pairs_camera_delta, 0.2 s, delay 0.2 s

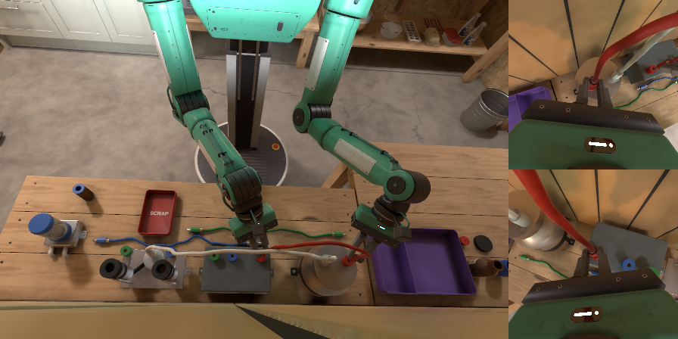R 19 215 700, 22 86 46, -89 37 -27, 16. L 254 211 656, -36 84 41, -87 -46 17, 16. Base. Camera 880, 7 -45 -89

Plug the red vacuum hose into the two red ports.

R: position x=-1 y=+7 z=+13 grip=-16 | L: position x=-2 y=+6 z=+12 rotation rx=-0.1 ry=+0.0 rz=+0.0 grip=-16 | base forward=+0 left=+0 turn_left=+0.0
